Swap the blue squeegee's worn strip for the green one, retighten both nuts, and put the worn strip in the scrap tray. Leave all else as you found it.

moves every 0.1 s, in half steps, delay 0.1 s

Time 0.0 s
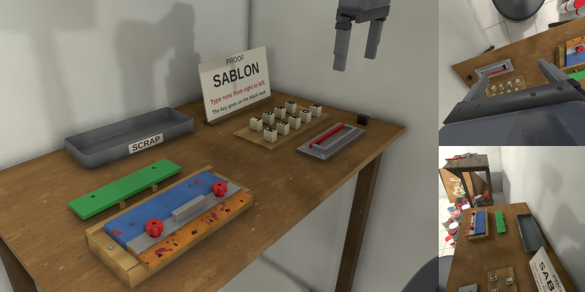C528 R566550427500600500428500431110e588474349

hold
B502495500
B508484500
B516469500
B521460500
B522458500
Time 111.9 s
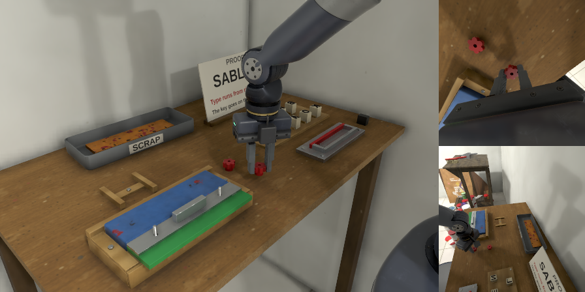C528 R522604421500600500598500519026e566485384

R488442476499490499500
R476460457499484499500
R466476444500480500500
R462490434500476500500
R459498431499474501500
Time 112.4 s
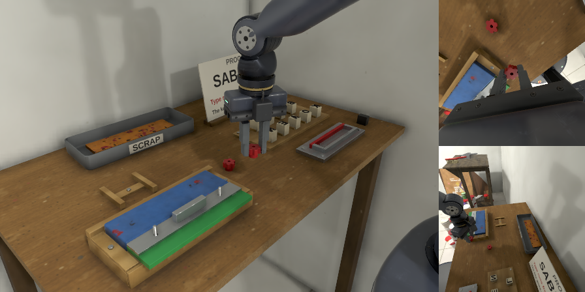C528 R517591413500600500595500530026e570480375

R462500434499476501500
R466500441499478501500
R472502450500484500500
R476506457500492500500
R481506466499496501500
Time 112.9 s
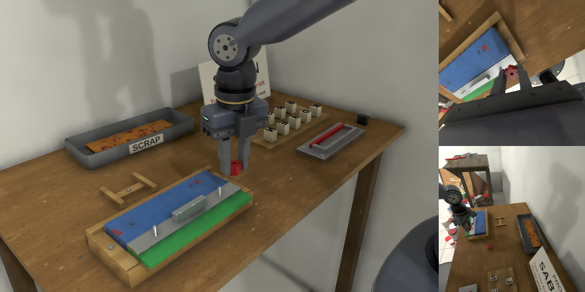C528 R507591396500600500587500549026e567480369

R485506473
R491506481
R495504489
R497500494
hold
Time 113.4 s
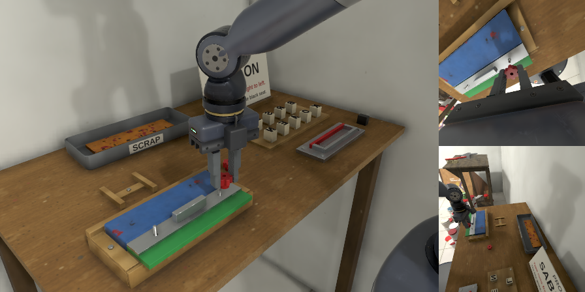C528 R503593390500600500586500550026e564481367

hold
hold
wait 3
R497500511
R492502521
R495508518
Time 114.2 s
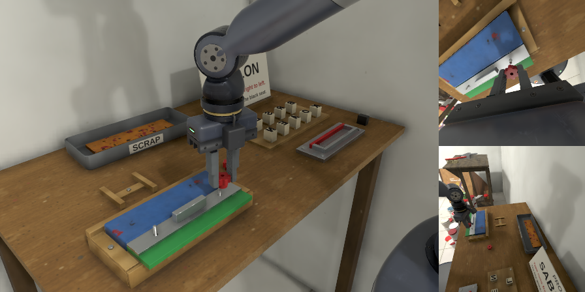C528 R502593391500600500586500550026e563482367

R498510510
R500512503
R501514501
R503518500
R503518500
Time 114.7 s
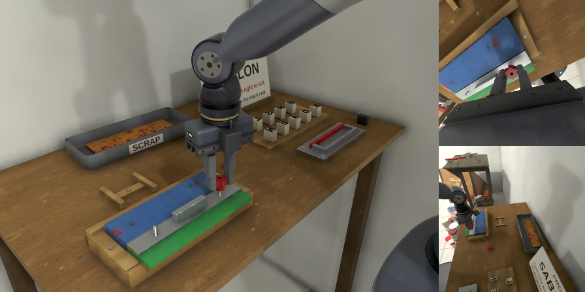C528 R501596393500600500586500550026e561483369

R503510500
hold
R503500500
hold
R503500500500508500500
R503500500500548500500
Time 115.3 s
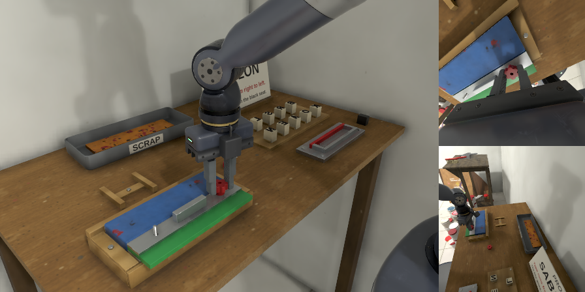C528 R501598393500600500586500550026e559484370

R503500500500590500500
R503500500500610500500
R503500500500614500500
R504500502500614500500
R504500502500614500500
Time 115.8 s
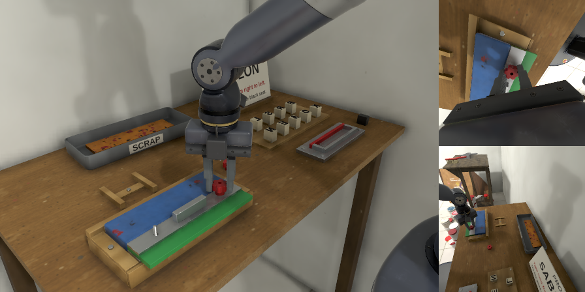C528 R501598393500600500597500476026e559484370

R504500502500616500500
R504500502500614500500
R506500500500614500500
R506500500500616500500
R506500500501616499500
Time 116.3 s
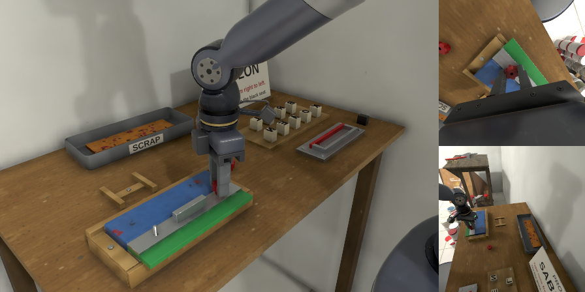C528 R501598393500600500527500404026e559484370

R506500500500616500500
R506500500500616500500
R504500499501614499500
R504500499500614500500
R504500499500616500500
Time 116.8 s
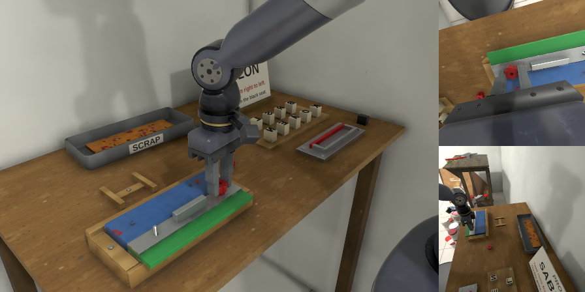C528 R501599393500600500428500430026e559484370

R504500499500616500500
R504500499500614500500
R504500499500614500500
R503500497500614500500
R501500499500612500500
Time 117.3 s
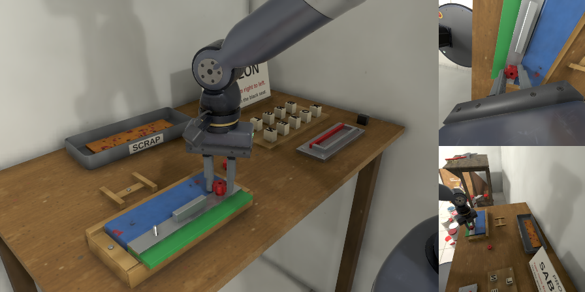C528 R501599393500600500405500530026e559484370

R501500499500614500500
R501500499500614500500
R501500499500612500500
R501500499500596500500
R501500499500576500500
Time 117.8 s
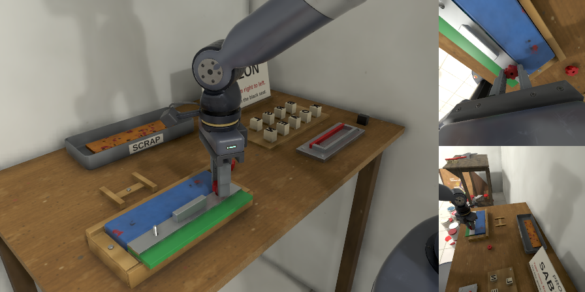C528 R502599393500600500479500598026e559484370

R500500500500548500500
R500500500500526500510
hold
hold
R503500500
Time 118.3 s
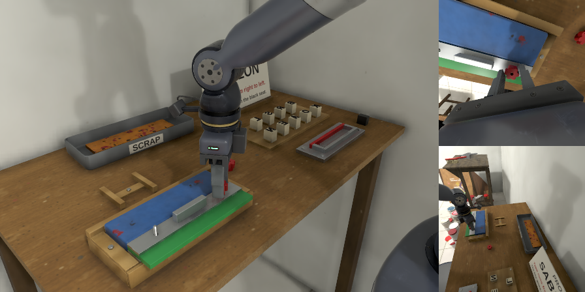C528 R501599393500600500519500598036e559484370

hold
hold
R501498501
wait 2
R503498500500450500500
R503498500500402500500
R503500500500384500500
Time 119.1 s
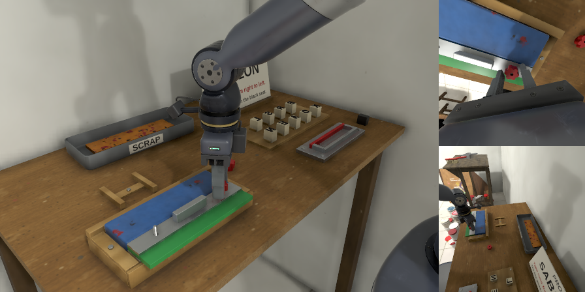C528 R501599393500600500505500600036e559484370

R501500501500380500500
R500498500500380500500
R500498500500378500500
R503498500500380500500
R503500500499382499500
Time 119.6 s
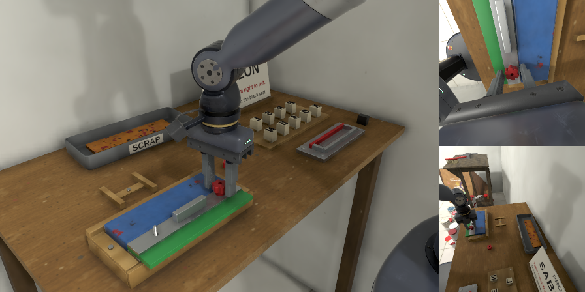C528 R501599393500600500413500549036e559484370

R503500500499380499500
R501500501500380500500
R503498500500382500500
R503498500500380500500
R503498500500380500500
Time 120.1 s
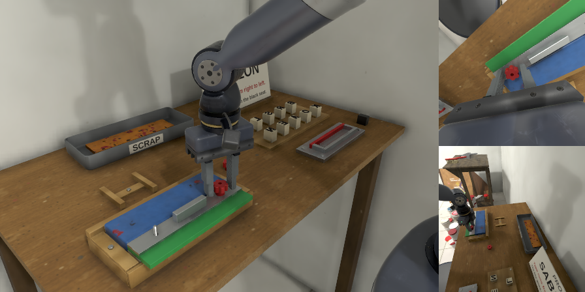C528 R501599393500600500418500443036e559484370

R501498501500380500500
R500498500499382499500
R500500500499382499500
R503500500500380500500
R503500500500380500500
